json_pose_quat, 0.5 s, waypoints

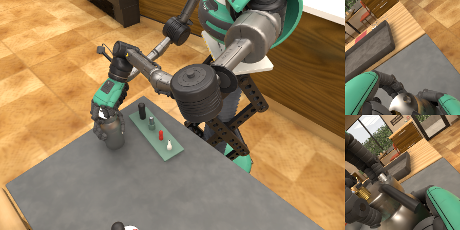R 460 201 92, -29 92 -26, 95 30 1, 49, tips 16 13 123, 21 76 125, 5 78 125, -12 83 121, -27 87 109. L 463 182 166, 1 0 -100, -75 -66 0, 53, tips 15 -13 124, 23 -82 125, 6 -81 125, -10 -40 65, -21 -39 58. Base. Camera 355 781 794, -12 -66 -74, -98 18 1
{"right": {"position": [0.460, 0.201, 0.092], "rotation": [0.487, -0.468, -0.642, -0.363], "gripper": 0.049, "thumb": [0.016, 0.013, 0.123], "index": [0.021, 0.076, 0.125], "middle": [0.005, 0.078, 0.125], "ring": [-0.012, 0.083, 0.121], "little": [-0.027, 0.087, 0.109]}, "left": {"position": [0.463, 0.182, 0.166], "rotation": [0.000, 0.912, -0.410, 0.004], "gripper": 0.053, "thumb": [0.015, -0.013, 0.124], "index": [0.023, -0.082, 0.125], "middle": [0.006, -0.081, 0.125], "ring": [-0.010, -0.040, 0.065], "little": [-0.021, -0.039, 0.058]}, "base": [0.000, 0.000, 0.000]}

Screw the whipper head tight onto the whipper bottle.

{"right": {"position": [0.459, 0.201, 0.090], "rotation": [0.488, -0.470, -0.641, -0.360], "gripper": 0.034, "thumb": [0.017, 0.054, 0.113], "index": [0.020, 0.054, 0.120], "middle": [0.005, 0.063, 0.120], "ring": [-0.012, 0.075, 0.120], "little": [-0.027, 0.085, 0.109]}, "left": {"position": [0.465, 0.183, 0.167], "rotation": [0.002, 0.877, -0.480, 0.004], "gripper": 0.036, "thumb": [0.018, -0.051, 0.113], "index": [0.022, -0.059, 0.121], "middle": [0.006, -0.061, 0.120], "ring": [-0.010, -0.040, 0.060], "little": [-0.020, -0.039, 0.055]}}
